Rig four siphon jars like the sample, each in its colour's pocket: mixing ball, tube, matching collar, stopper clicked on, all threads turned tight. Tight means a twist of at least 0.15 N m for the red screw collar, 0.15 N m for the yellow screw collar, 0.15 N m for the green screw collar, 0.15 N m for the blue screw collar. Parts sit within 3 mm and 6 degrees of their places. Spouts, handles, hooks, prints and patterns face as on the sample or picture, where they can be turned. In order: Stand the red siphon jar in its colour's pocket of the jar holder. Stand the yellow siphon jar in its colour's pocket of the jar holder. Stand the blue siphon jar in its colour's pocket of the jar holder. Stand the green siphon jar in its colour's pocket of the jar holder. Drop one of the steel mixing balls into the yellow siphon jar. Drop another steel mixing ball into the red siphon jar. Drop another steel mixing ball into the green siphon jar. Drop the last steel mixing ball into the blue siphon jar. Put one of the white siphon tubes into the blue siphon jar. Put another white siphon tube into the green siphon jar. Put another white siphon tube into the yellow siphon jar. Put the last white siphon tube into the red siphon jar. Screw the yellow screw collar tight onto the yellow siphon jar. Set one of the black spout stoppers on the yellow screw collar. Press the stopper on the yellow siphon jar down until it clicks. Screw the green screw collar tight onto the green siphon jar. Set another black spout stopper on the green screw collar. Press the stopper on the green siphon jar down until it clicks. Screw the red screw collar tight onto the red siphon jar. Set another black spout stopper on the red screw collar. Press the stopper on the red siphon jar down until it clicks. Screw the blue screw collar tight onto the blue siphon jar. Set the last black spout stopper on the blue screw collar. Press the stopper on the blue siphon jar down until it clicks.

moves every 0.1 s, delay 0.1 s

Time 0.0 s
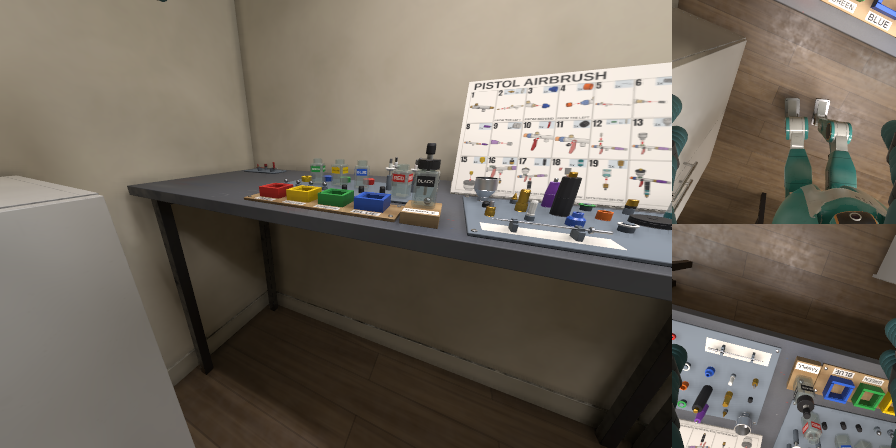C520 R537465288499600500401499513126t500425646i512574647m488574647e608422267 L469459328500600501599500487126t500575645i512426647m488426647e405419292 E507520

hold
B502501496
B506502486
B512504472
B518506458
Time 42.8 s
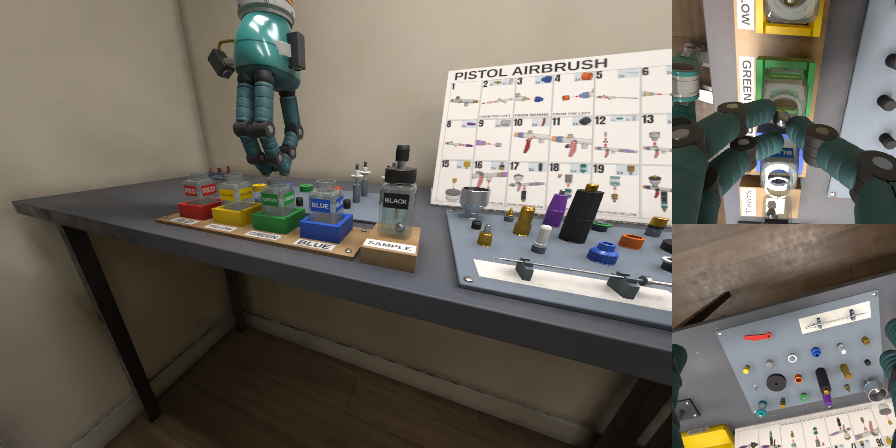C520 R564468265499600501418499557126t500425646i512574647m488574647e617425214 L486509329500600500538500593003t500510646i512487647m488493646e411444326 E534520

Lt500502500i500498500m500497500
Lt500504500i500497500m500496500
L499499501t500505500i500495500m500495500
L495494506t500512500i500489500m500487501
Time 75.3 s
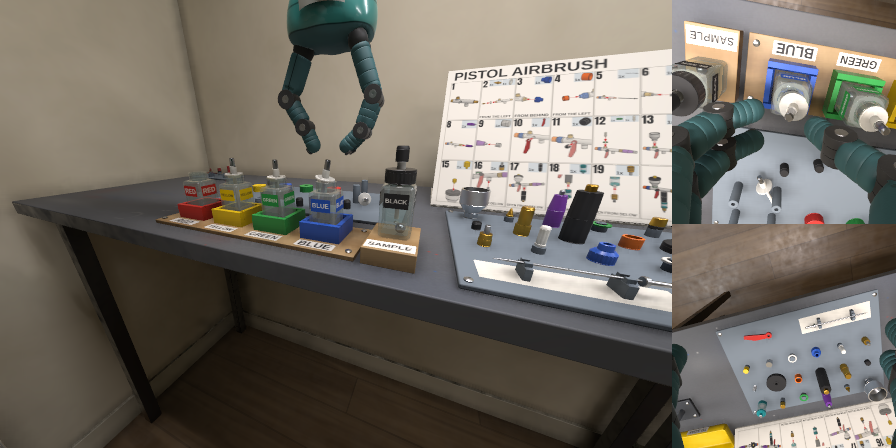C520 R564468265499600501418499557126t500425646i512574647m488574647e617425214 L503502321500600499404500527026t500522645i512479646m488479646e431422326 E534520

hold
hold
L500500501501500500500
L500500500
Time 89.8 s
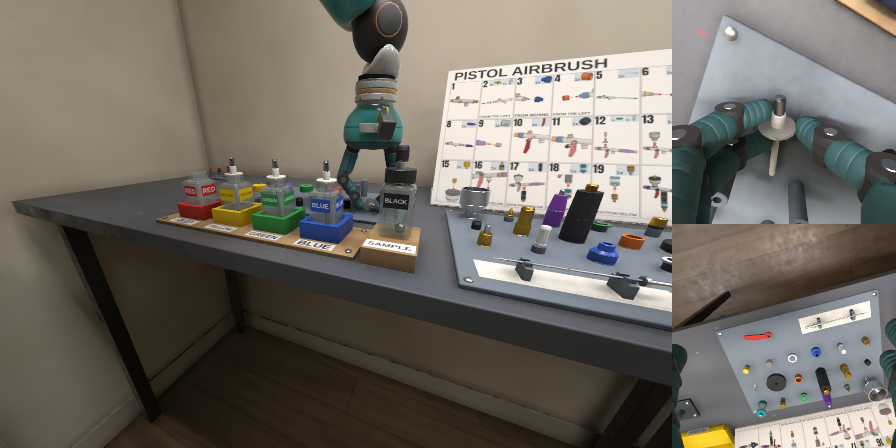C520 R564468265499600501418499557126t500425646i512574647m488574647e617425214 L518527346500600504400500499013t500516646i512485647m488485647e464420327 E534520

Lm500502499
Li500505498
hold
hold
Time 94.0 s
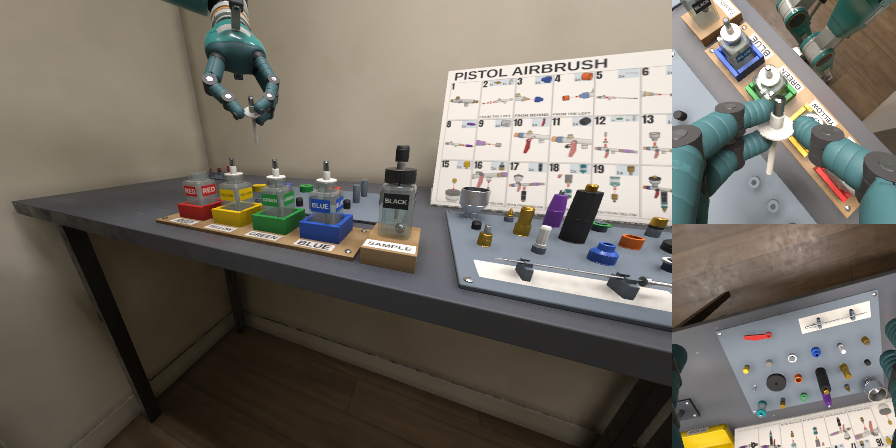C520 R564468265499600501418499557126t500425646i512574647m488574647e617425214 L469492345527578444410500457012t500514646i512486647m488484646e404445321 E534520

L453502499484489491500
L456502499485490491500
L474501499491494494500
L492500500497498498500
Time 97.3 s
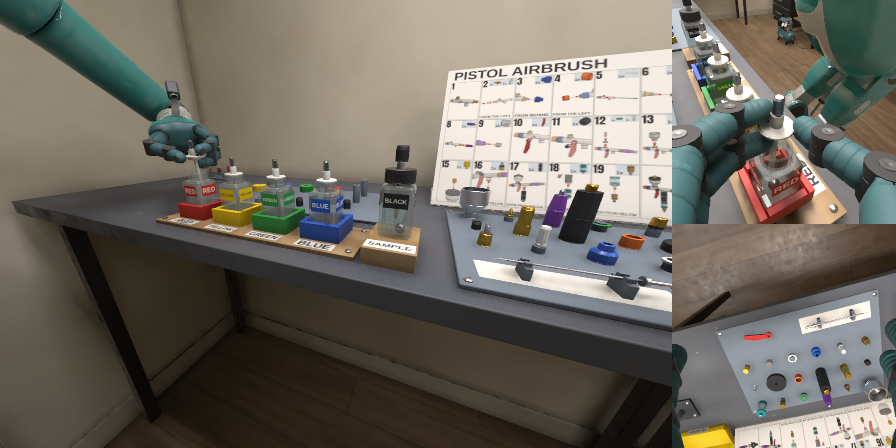C520 R564468265499600501418499557126t500425646i512574647m488574647e617425214 L447508344556531423419500441012t500514646i512485647m488485646e405453324 E534520

Lt500497499i500503499m500502499
L500499500t500499500i500501500m500501500
Lt500501500i500499500m500499500
Lt500502500i500498500m500498500
Lt500503500i500496500m500496500
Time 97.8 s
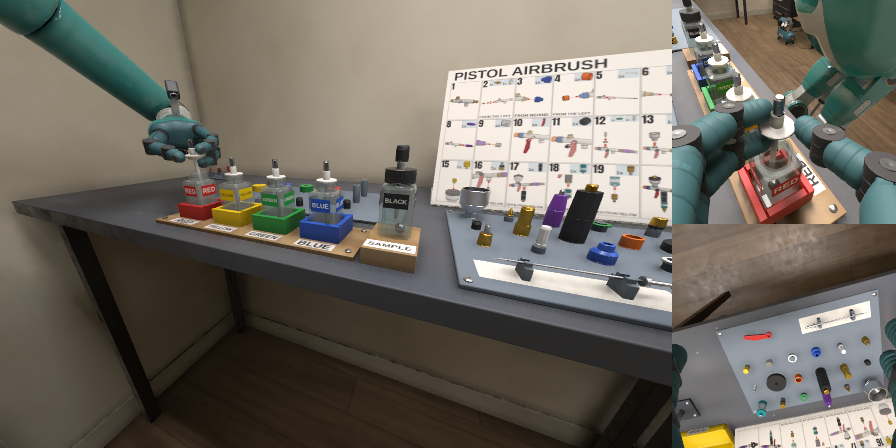C520 R564468265499600501418499557126t500425646i512574647m488574647e617425214 L447508344556531423419500441014t500515646i512484647m488484647e405453324 E534520

Lt500504500i500495500m500495500
Lt500512500i500489500m500488500
Lm500492500
L500499500i500494499
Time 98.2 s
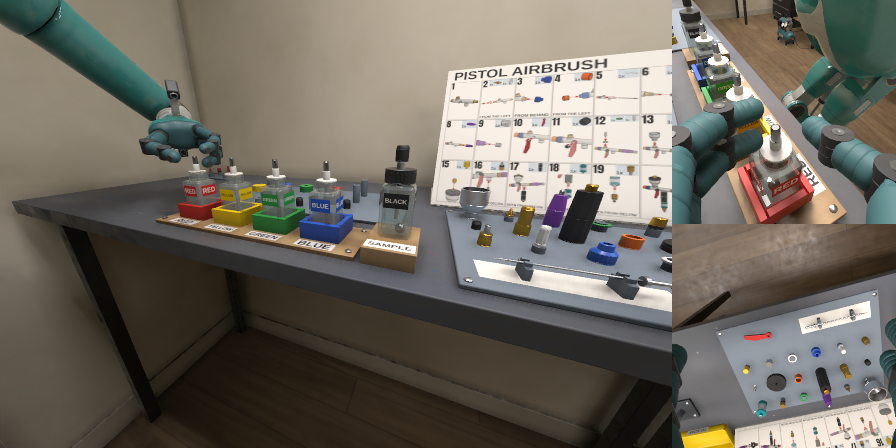C520 R564468265499600501418499557126t500425646i512574647m488574647e617425214 L447508344556531423419500441030t500524646i512477647m488476647e405453324 E534520

L500496500t500503499m500498500
L500492500
L500490500
L500490500
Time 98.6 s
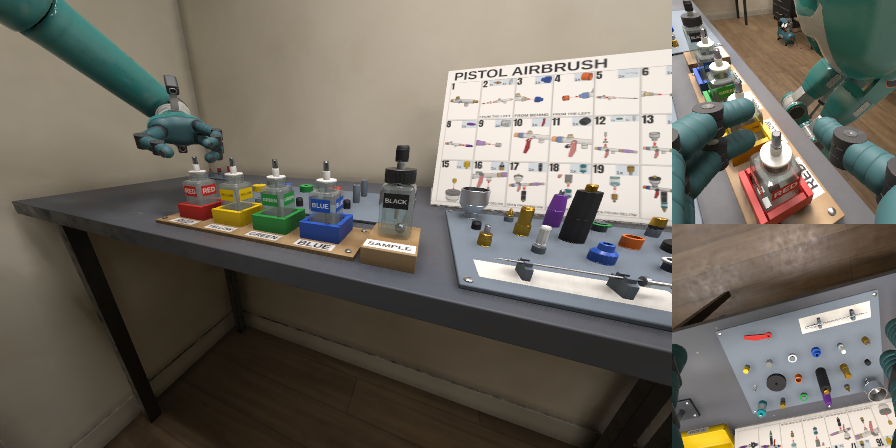C520 R564468265499600501418499557126t500425646i512574647m488574647e617425214 L447506344556531423419500441038t500528645i512473646m488473647e404453324 E534520

L500490500
L500491500501501501500
L501492500509506507500
L502494499518511512500
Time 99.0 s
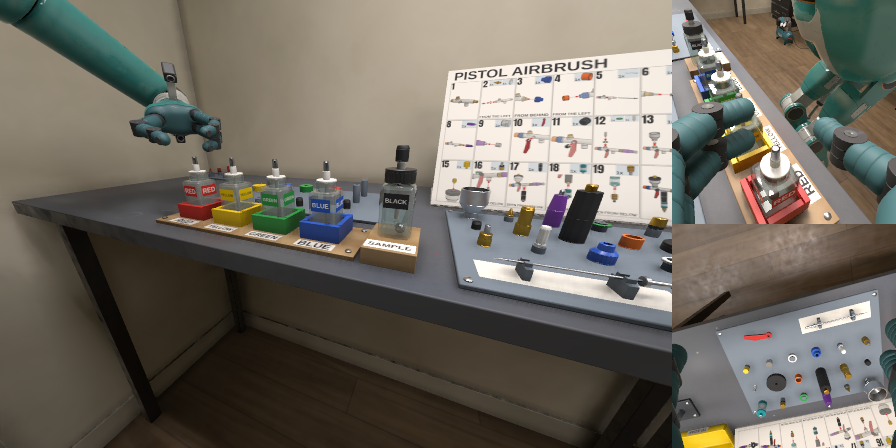C520 R564468265499600501418499557126t500425646i512574647m488574647e617425214 L447502344554535423418500443039t500529645i512473646m488473647e403452322 E534520

L503494499523514513500
L502495499524514513500
L502495499525514512500
L502495498525514510500
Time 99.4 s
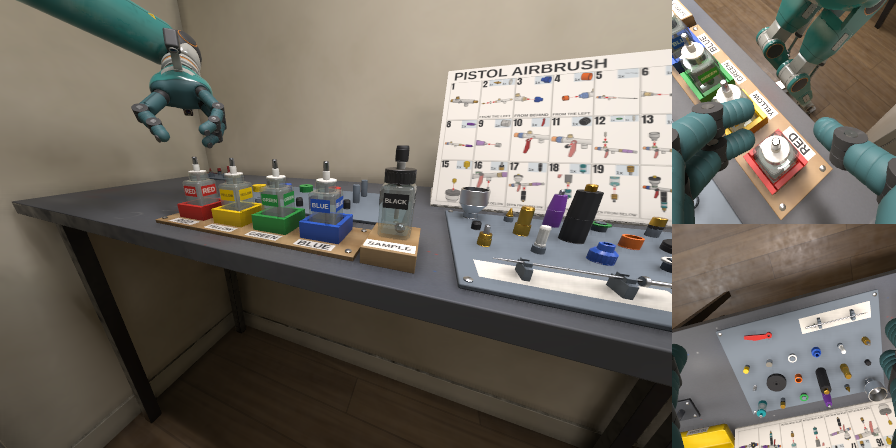C520 R564468265499600501418499557126t500425646i512574647m488574647e617425214 L447500344529568433408500461039t500529645i512473646m488473647e399449317 E534520

L502496498526515509500
L502496497526514507500
L501497497526514505500
L500497497526514504500
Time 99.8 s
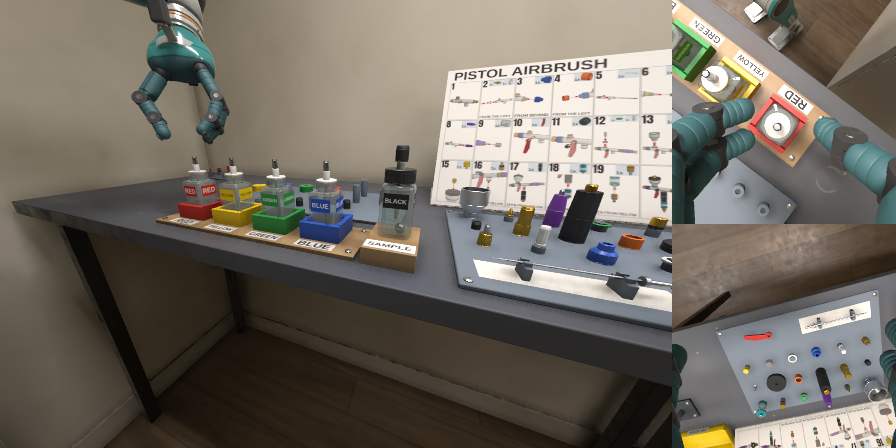C520 R564468265499600501418499557126t500425646i512574647m488574647e617425214 L448498344507592462402500482039t500529645i512473646m488473647e394449311 E534520

L501497497526514503500
L501498496525513502500
L500499497515508501500
L499499499505503500500
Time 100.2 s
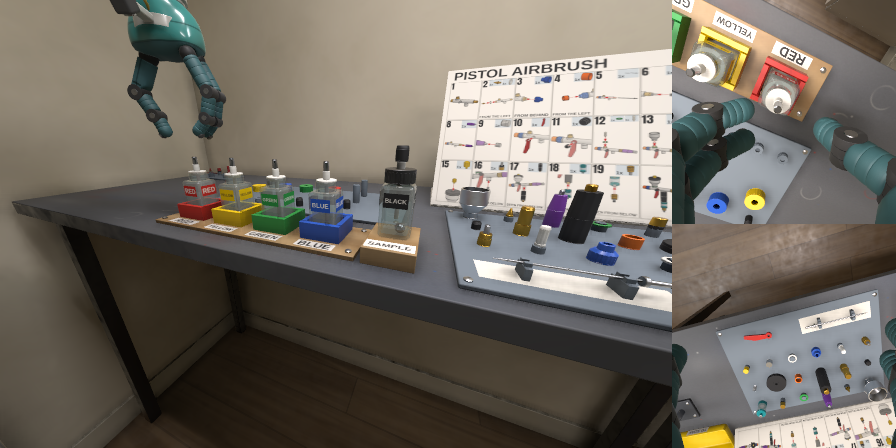C520 R564468265499600501418499557126t500425646i512574647m488574647e617425214 L448497343499600499400499502039t500529645i512473646m488473647e387451303 E534520

L500500501
hold
L500500501t500505500i500495500m500495500
L501499509500502500500t500507500i500493500m500493500
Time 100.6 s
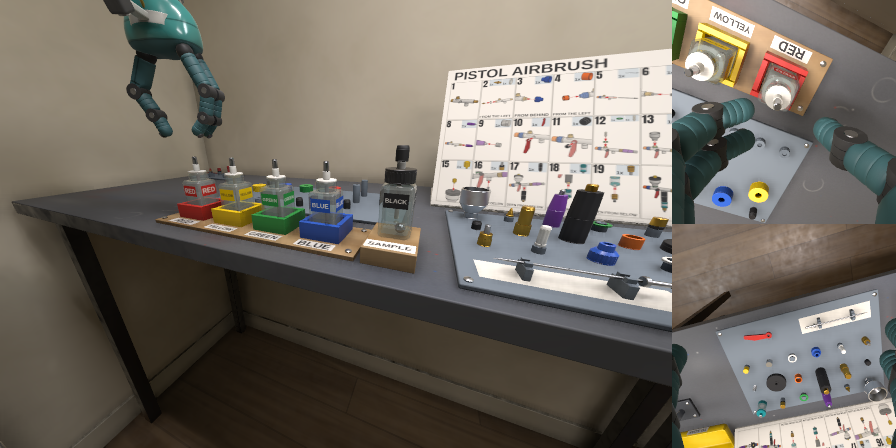C520 R564468265499600501418499557126t500425646i512574647m488574647e617425214 L448497344500600500400500503041t500530645i512472646m488472647e386451302 E534520

L503500520500505500500
L506508532499509500500t500503500
L508516542500512500500
L508521547500515500500
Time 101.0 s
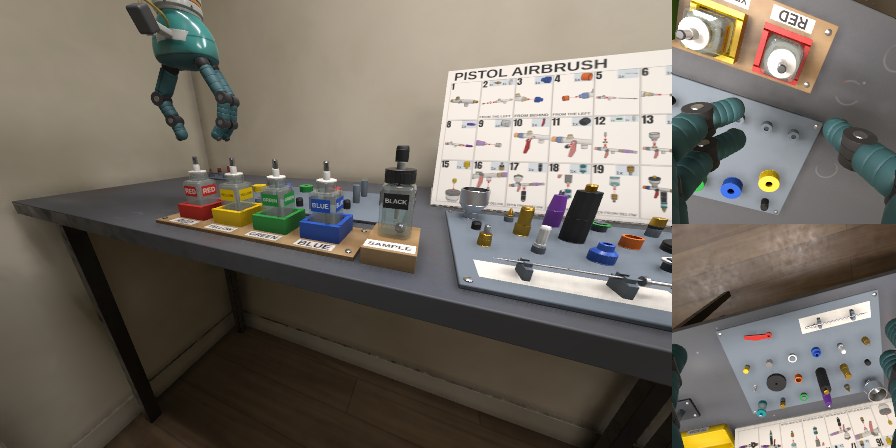C520 R564468265499600501418499557126t500425646i512574647m488574647e617425214 L450499354500600500401500513052t500535645i512466646m488466647e390449307 E534520

L507523548500516500500
L508523548501516500500
L508523548501517499500
L508524546501515499500e531500526
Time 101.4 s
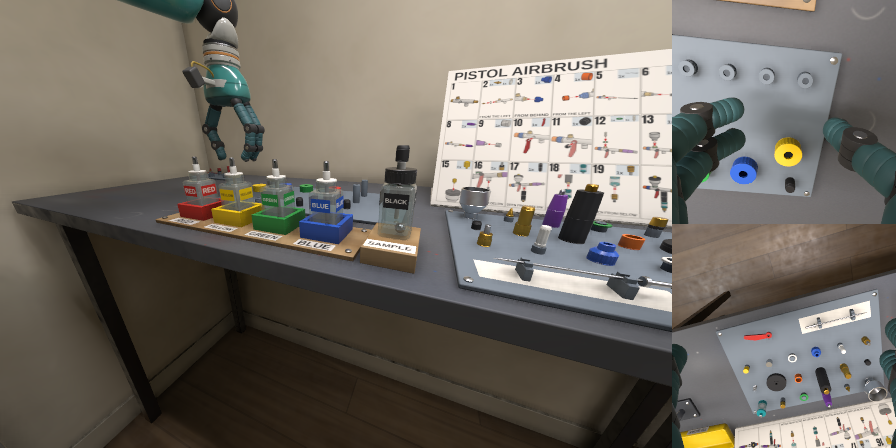C520 R564468265499600501418499557126t500425646i512574647m488574647e617424214 L453509375500600499407500537052t500535645i512466646m488466647e401447319 E534520

L507524543501513500500e532501524
L505520530501509500500
L503518517501505500500
L501511507
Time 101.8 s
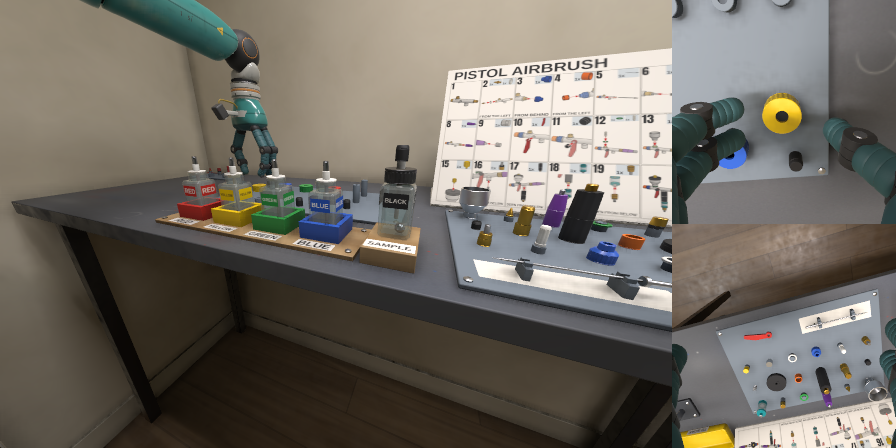C520 R564468265499600501418499557126t500425646i512574647m488574647e617424214 L456519391500600499415500552052t500535645i512466646m488466647e414448329 E534520

L500504502
hold
hold
L501508499t500496500i500504500m500504500
L501515498t500495500i500505500m500505500
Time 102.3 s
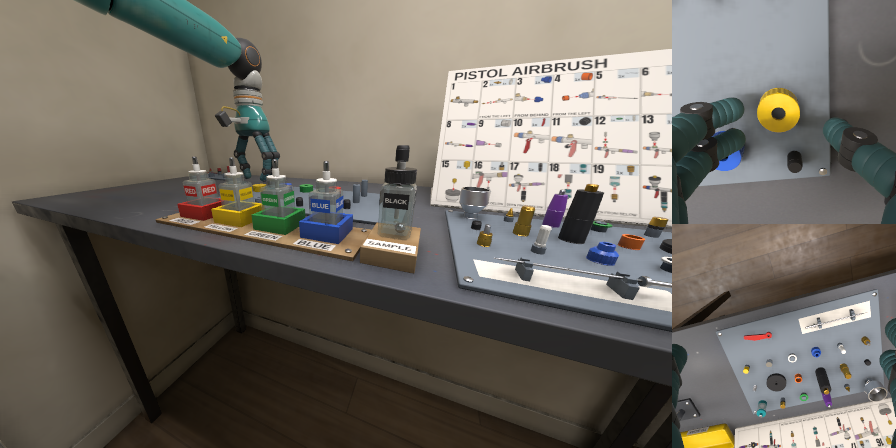C520 R564468265499600501418499557126t500425646i512574647m488574647e617425214 L456521392500600500415500553052t500535645i512466646m488466647e416449331 E534520

L501515498m500505500
L501510500t500495500i500504500m500505500
L500505500t500495500i500504500m500505500
Lt500495500i500504500m500505500
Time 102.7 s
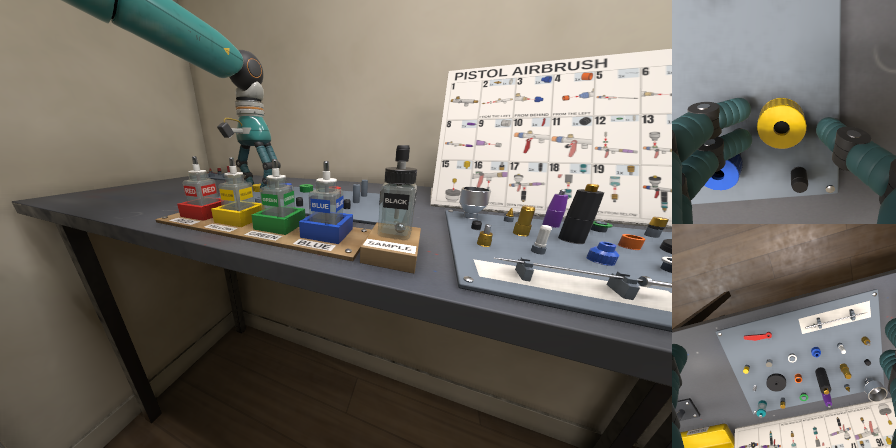C520 R564468265499600501418499557126t500425646i512574647m488574647e617425214 L457527392500600500415500553042t500530645i512471646m488471647e417450331 E534520

Lt500495500i500504500m500505500
Lt500496500i500504500m500505500
Lt500495500i500504500m500505500
Lt500496500i500504500m500505500
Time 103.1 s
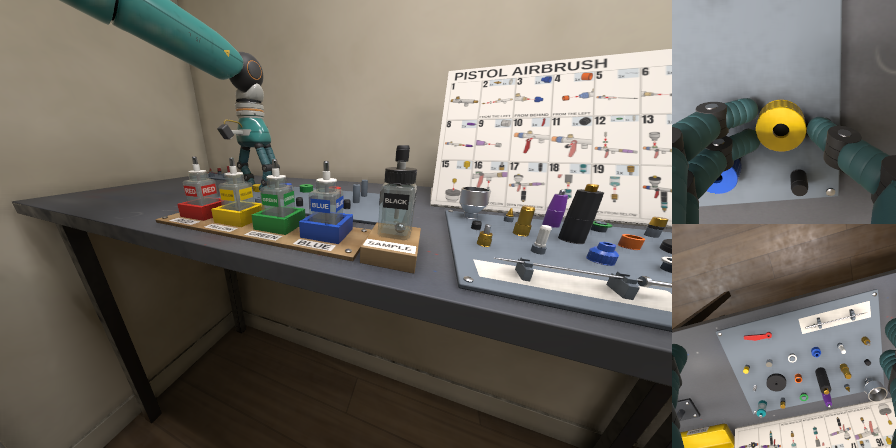C520 R564468265499600501418499557126t500425646i512574647m488574647e617425214 L457527392500600500415500553030t500524645i512476646m488477647e416450331 E534520

Lt500501500i500504500m500501500
L500499499t500501500i500504501
L501490495500498500500t500495499i500502500m500504499
L502480488500496500500t500485495i500507497m500510496
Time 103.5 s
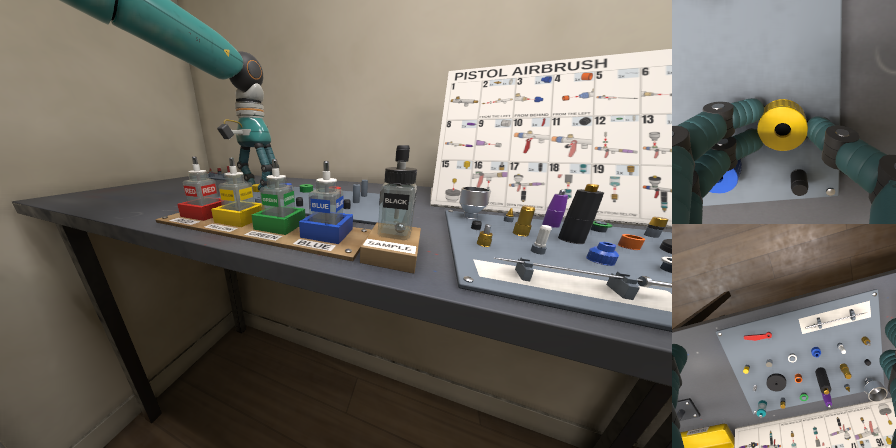C520 R564468265499600501418499557126t500425646i512574647m488574647e617425214 L457527392500600500415500553028t500524646i512479647m488479647e416450331 E534520

L505475472500491500500t500482494i500509496m500513496
L508473456500487500500i500510496
L509474447500484500500t500484494i500511497m500514496
L510476445499482500500t500482493i500512496m500516495
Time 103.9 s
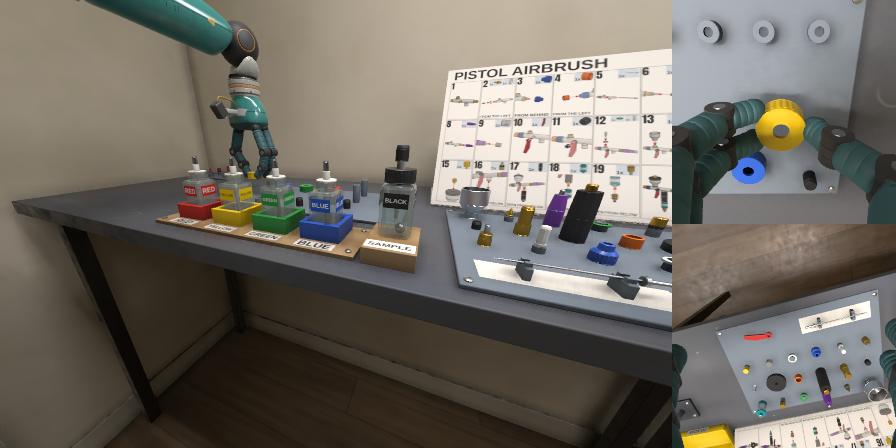C520 R564468265499600501418499557126t500425646i512574647m488574647e617425214 L459517380500600500409500541023t500520645i512480646m488480647e408447325 E534520

L510477445499481500500t500480492i500514495m500518494
L510477446499481500500t500479491i500515495m500518493
L510478445499483500500
L509481448499485500500
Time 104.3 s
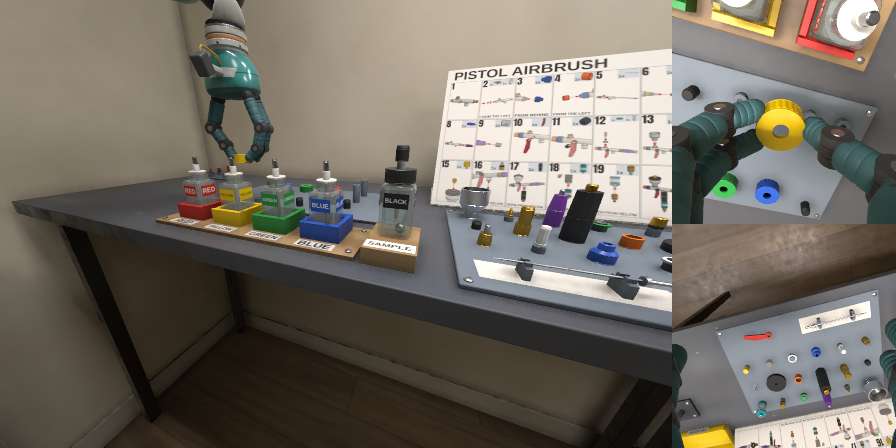C520 R564468265499600500418499557126t500425646i512574647m488574647e617425214 L463506355500600501401500514023t500520645i512480646m488480647e398447316 E534520

L507490459499489500500
L505499473498494500500
L503502487t500482493i500513496m500516495
L501501496499499500500t500486495i500510497m500513496
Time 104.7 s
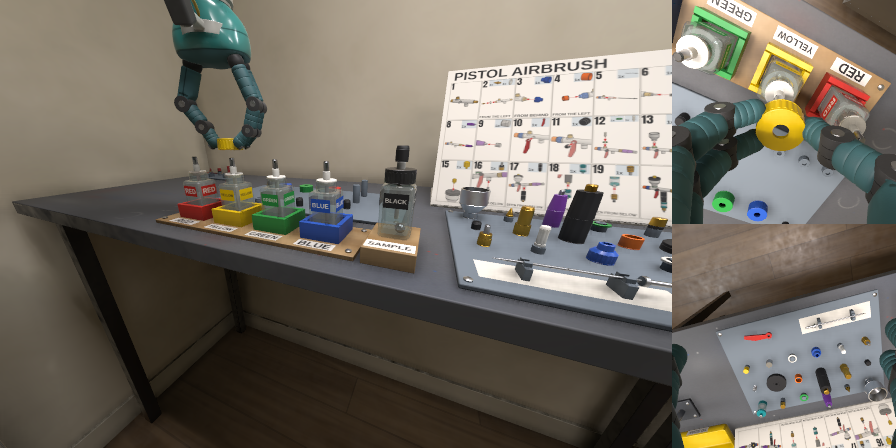C520 R564468265499600501418499557126t500425646i512574647m488574647e617425215 L466502338500600501400500498023t500520645i512480646m488480647e395447312 E534520

hold
hold
L501503501500505500500
L501506501500508500500
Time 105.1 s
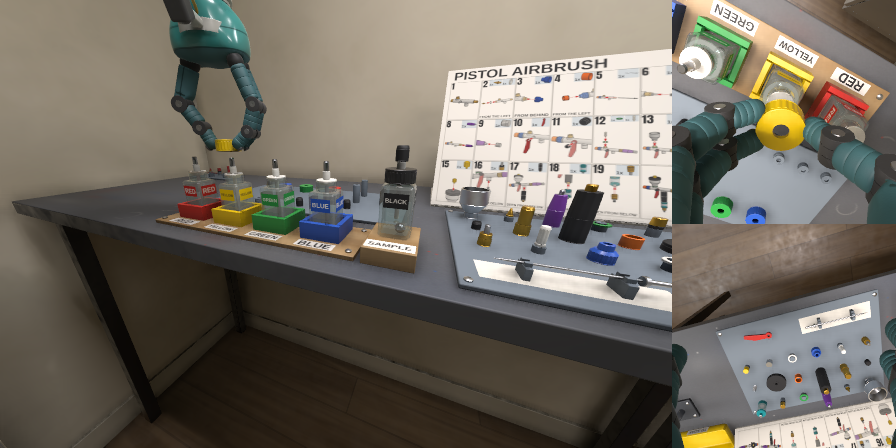C520 R564468265499600501418499557126t500425646i512574647m488574647e617425214 L466502336500600500400500498023t500520645i512480646m488480647e395447312 E534520

L501510500500506500500
L500513500
L500514500
L500512500
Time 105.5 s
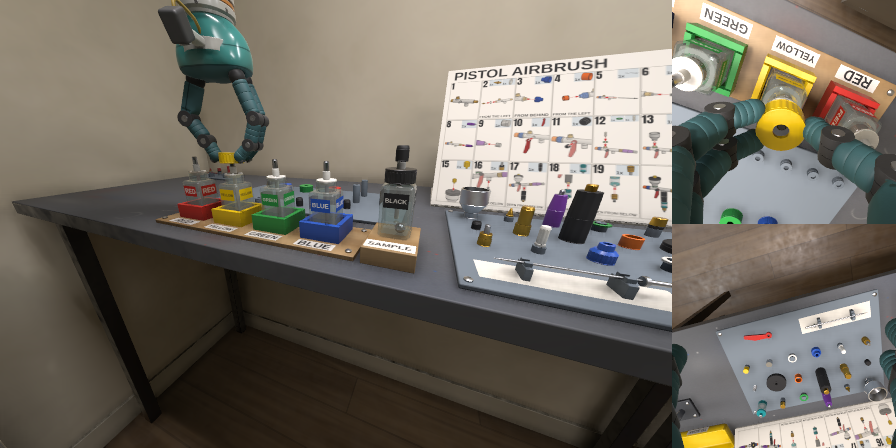C520 R564468265499600501418499557126t500425646i512574647m488574647e617425214 L466507337500600500400500505023t500520645i512480646m488480647e395447313 E534520

L500506500
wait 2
L500500500
L500501500
L500504500
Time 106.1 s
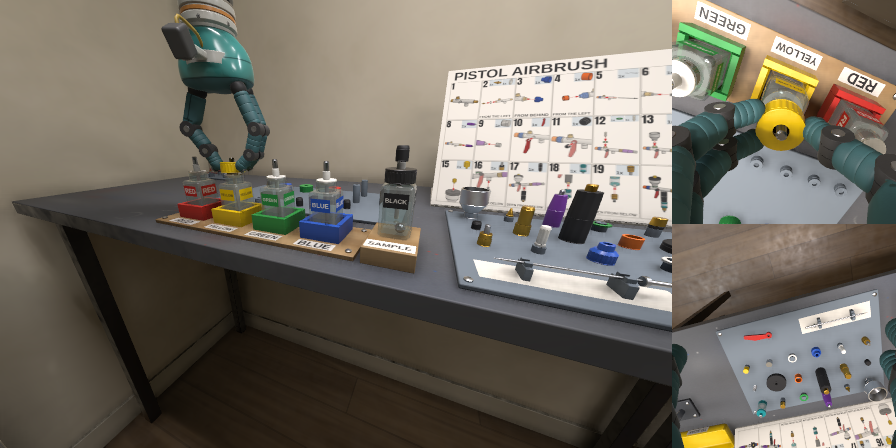C520 R564468265499600501418499557126t500425646i512574647m488574647e617425214 L466509337500600500400500505023t500520645i512480646m488480647e395447313 E534520

L500505500
L500504500
L500504500
hold
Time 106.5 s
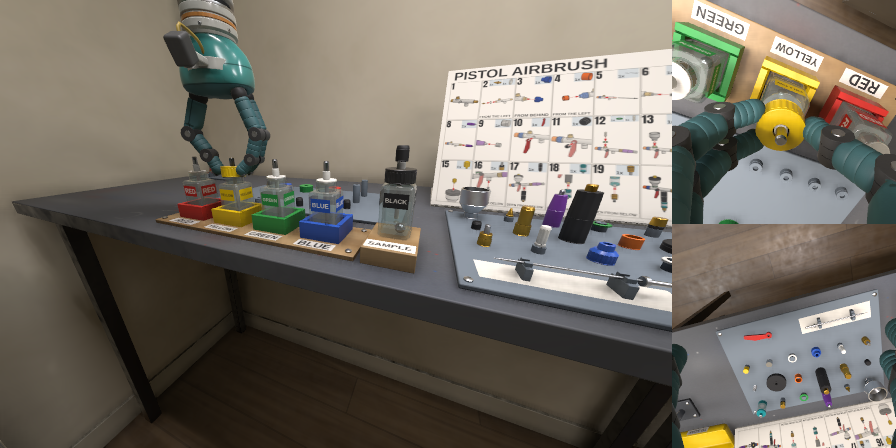C520 R564468265499600501418499557126t500425646i512574647m488574647e617425214 L466511337500600500400500505023t500520645i512480646m488480647e395447313 E534520

Lt500485494i500511496m500514495
Lt500482493i500513496m500516495
Lt500480492i500514495m500517494
L500501500500501500500t500480491i500515494m500518493
L500501500500509500500i500515495
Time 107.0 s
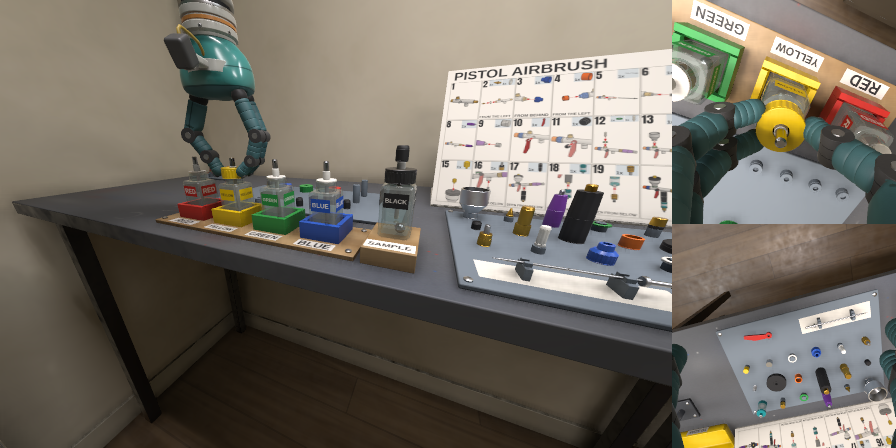C520 R564468265499600501418499557126t500425646i512574647m488574647e617425214 L466511337500600500400500505023t500520645i512480646m488480646e395447313 E534520

L500501501499521500500m500518494
L500501501499536500500
L500501501500548500500
L501501501500554500500
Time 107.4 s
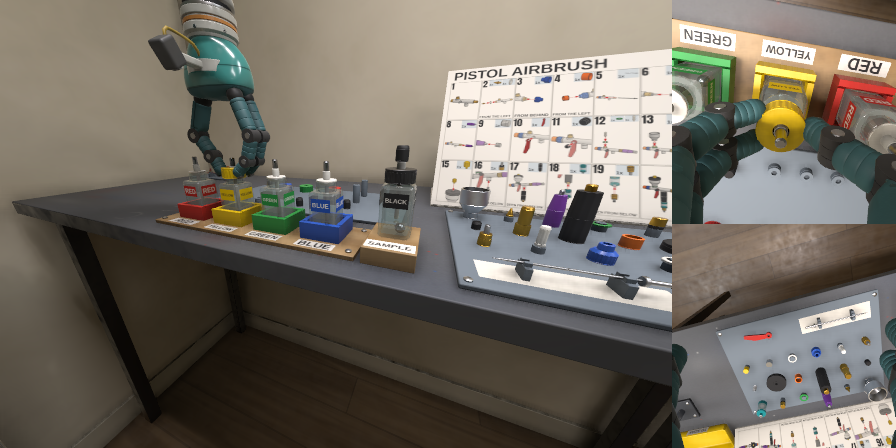C520 R564468265499600501418499557126t500425646i512574647m488574647e617425214 L466511337500600500407500536023t500520645i512480646m488480646e395447313 E534520

L501501501499555500500
L501501500499554500500
L501501500500554499500
L501501500500554499500
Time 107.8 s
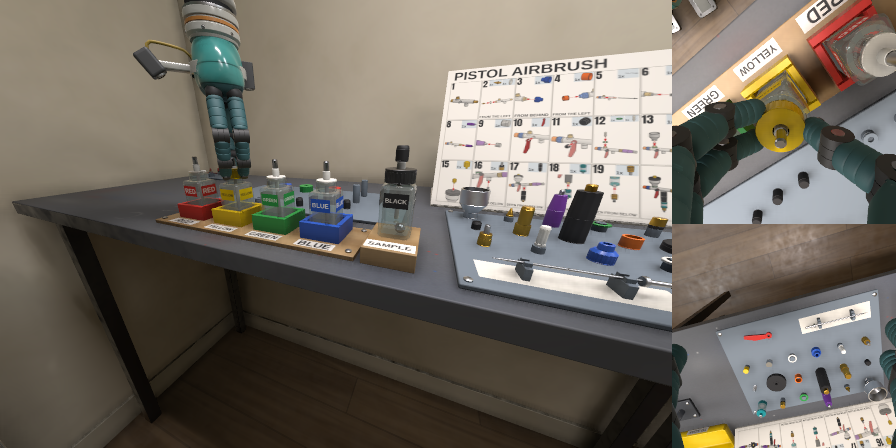C520 R564468265499600501418499557126t500425646i512574647m488574647e617425214 L467511337500600500463500593023t500520645i512480646m488480646e396447313 E534520

L501501500500555500500
L501502500500555500500
L501501499500555500500
L501501499500554500500
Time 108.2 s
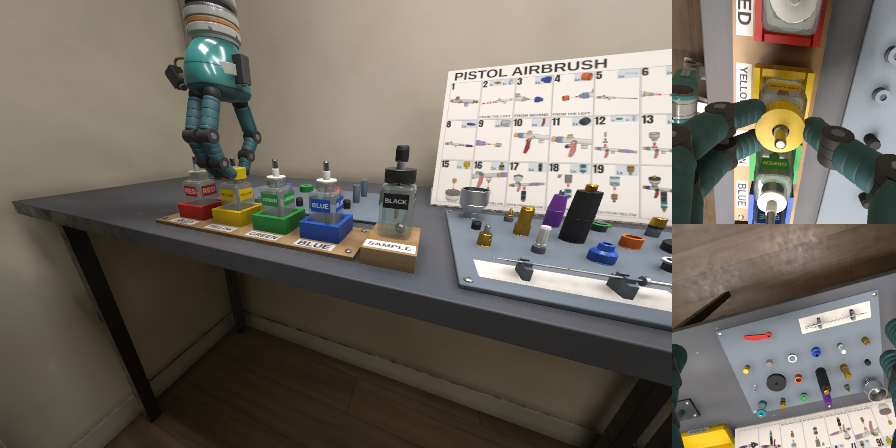C520 R564468265499600501418499557126t500425646i512574647m488574647e617425214 L467511337500600500544500590023t500520645i512480646m488480646e396446313 E534520

L501502499499554500500
L500501499499554500500e499504502
L500501499500555500500
L500501499500557499500
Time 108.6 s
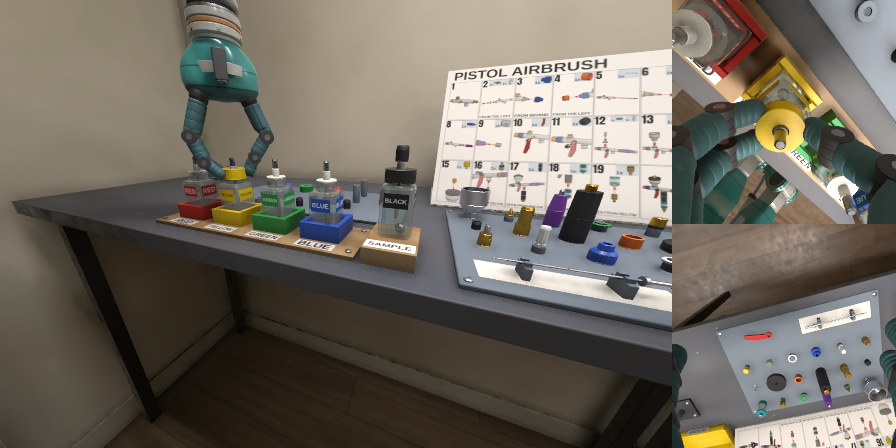C520 R564468265499600501418499557126t500425646i512574647m488574647e617425214 L467511337500600500595501531023t500520645i512480646m488480646e396447314 E534520

L499502499500556500500
L499501499500554500500
L499501499500555499500
L499501499500555499500
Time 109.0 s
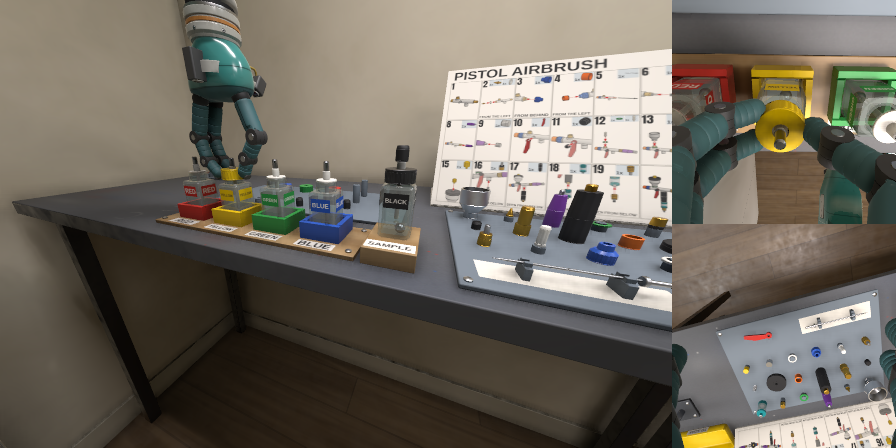C520 R564468265499600501418499557126t500425646i512574647m488574647e617425214 L467512336499600500586501449023t500520645i512480646m488480647e396447314 E534520

L499501499500555500500
L499501500500554500500
L499501500499554500500
L499501500499554500500
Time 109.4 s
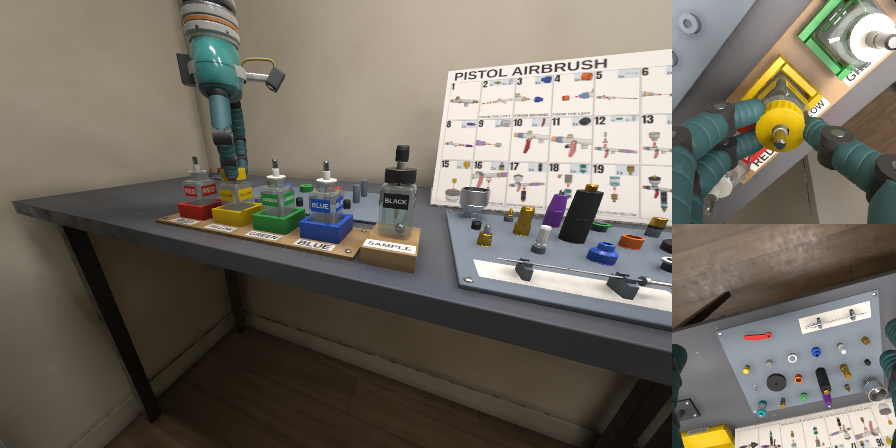C520 R564468265499600501418499557126t500425646i512574647m488574647e617425214 L467512336500600500520500402023t500520645i512480646m488480647e396447313 E534520

L499501501500555499500
L499501501500555499500
L499501501500552500500e499504501
L499501501499541500500
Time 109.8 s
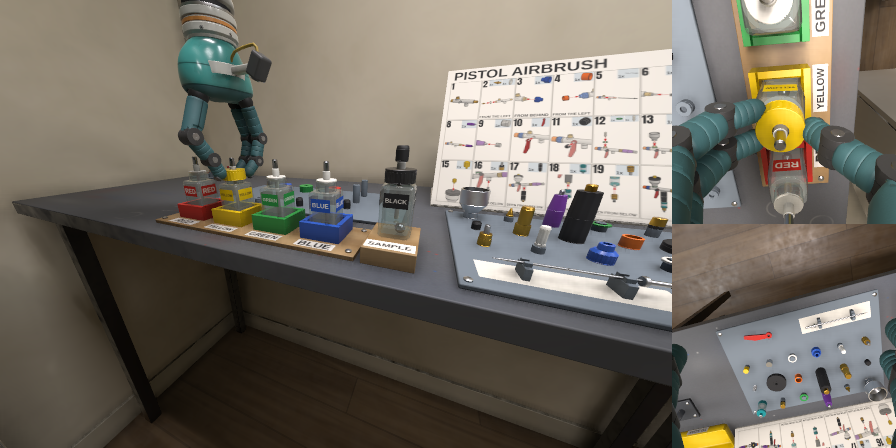C520 R564468265499600501418499557126t500425646i512574647m488574647e617425214 L466512336500600500441500419023t500520645i512480646m488480646e395447313 E534520

L499501501499528500500
L499501500500515500500t500486495i500511496m500514495
Lt500485495i500512496m500515495
Lt500483493i500514494m500517494
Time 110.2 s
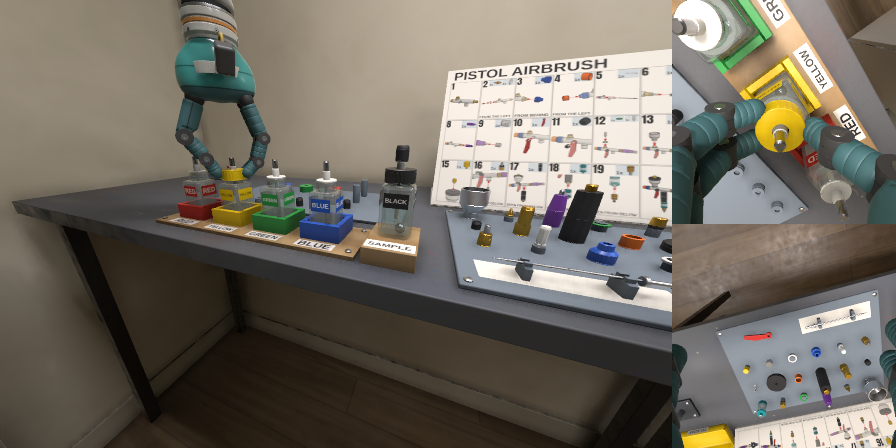C520 R564468265499600501418499557126t500425646i512574647m488574647e617425214 L466512336500600500411500453023t500520645i512480646m488480646e395448313 E534520

Lt500480492i500515494m500518494
Lt500485495i500512496m500514496
L500501500499498500500t500495498i500504499m500505499
L500501501499497500500t500501500i500499500m500499500
L500501501500498500500t500502500i500498500m500498500
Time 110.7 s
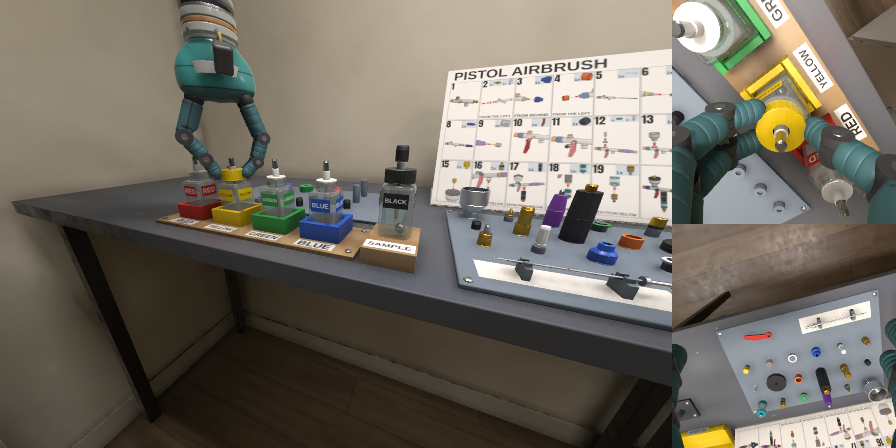C520 R564468265499600501418499557126t500425646i512574647m488574647e617425214 L466512336500600500412500453024t500521645i512480646m488480647e395448313 E534520

Lt500503500i500496500m500497500
L500501500t500504500i500496500m500496500
L500501500500498500500t500505500i500495500m500495500
L500500500500488500500
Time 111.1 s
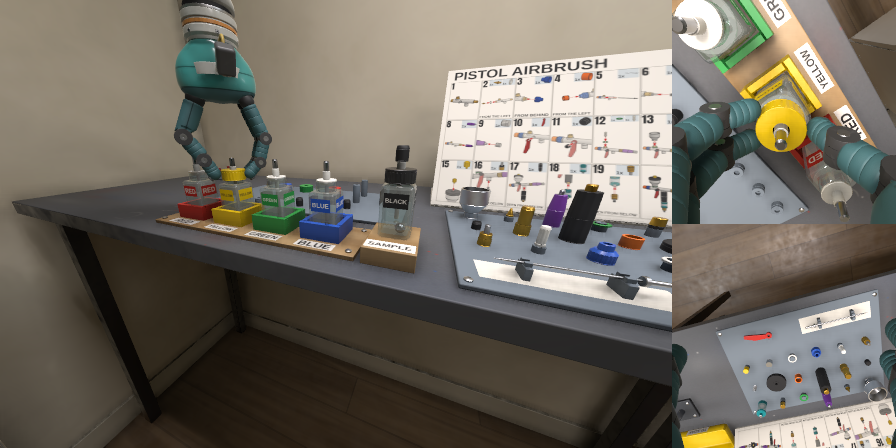C520 R564468265499600501418499557126t500425646i512574647m488574647e617425214 L466512336500600500412500452031t500524645i512476646m488477647e395448313 E534520

L500500499500476500500
L500500499500461500500
L501500499500448500500
L501500500500443500500
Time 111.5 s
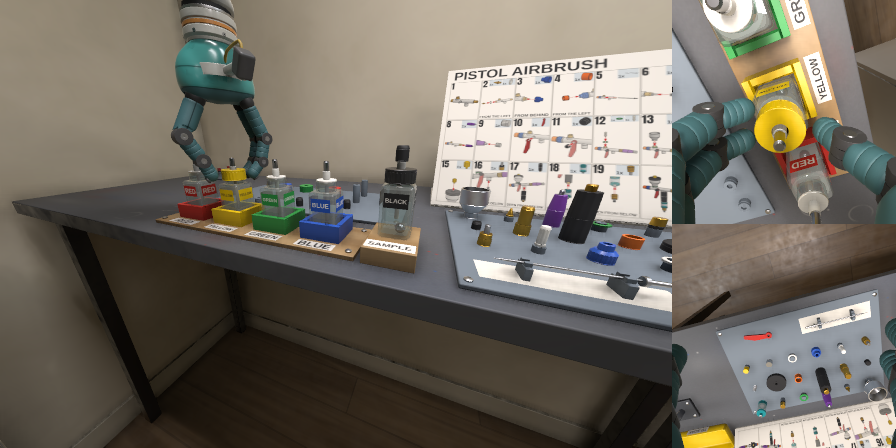C520 R564468265499600501418499557126t500425646i512574647m488574647e617425214 L466512336500600500435500424038t500528645i512473646m488473647e395447313 E534520

L501499500500443501500
L501500500500443501500
L501500500501443500500
L501500500501443500500
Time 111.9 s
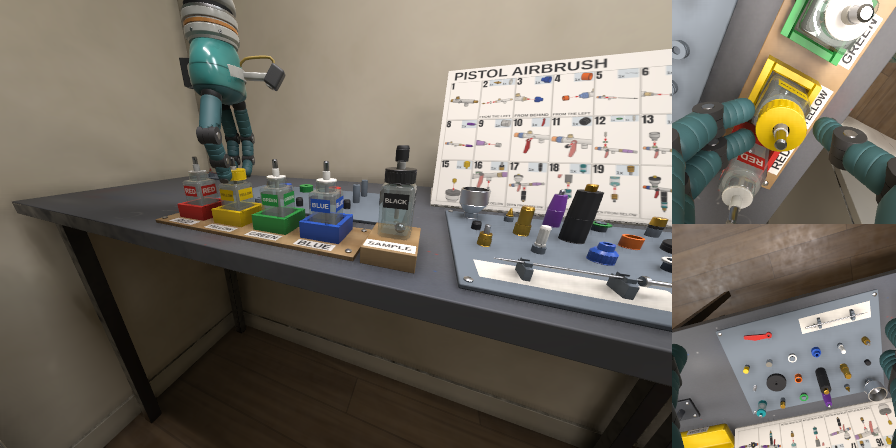C520 R564468265499600501418499557126t500425646i512574647m488574647e617425214 L467512336500600500516500401038t500528645i512473646m488473647e396447313 E534520

L501500501500443500500
L501500501500442500500
L501500501500442501500
L501500501500442501500e500503503
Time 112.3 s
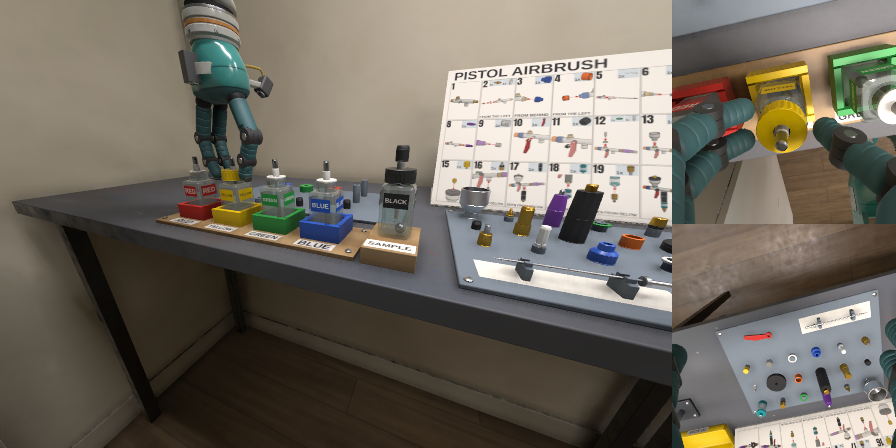C520 R564468265499600501418499557126t500425646i512574647m488574647e617425214 L467512336500600500586500449038t500528645i512473646m488473647e396447313 E534520

L500500501500443500500
L500499501501443500500
L499501501500443501500
L500500501500442501500
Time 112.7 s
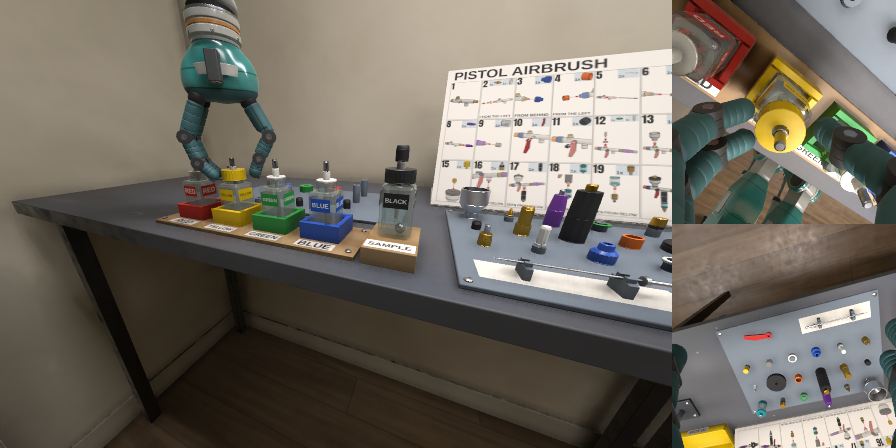C520 R564468265499600501418499557126t500425646i512574647m488574647e617425214 L467512337500600500594500533038t500528645i512473646m488473647e396447314 E534520

L500500501500442500500
L499500501501443500500
L498500500500443501500
L499500500500443501500
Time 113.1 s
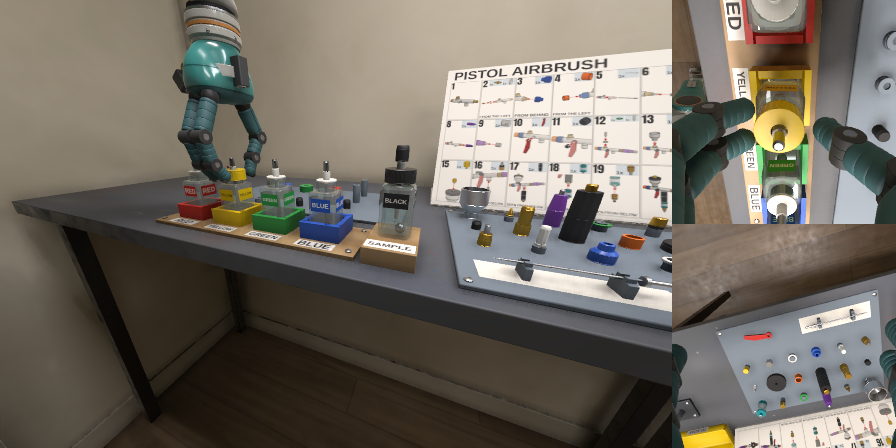C520 R564468265499600501418499557126t500425646i512574647m488574647e617425214 L467512337500600500535500594038t500528645i512473646m488473647e396447313 E534520

L499500500500442500500
L499500500500443500500
L499500499500445500500e499503500
L500500499500457501500
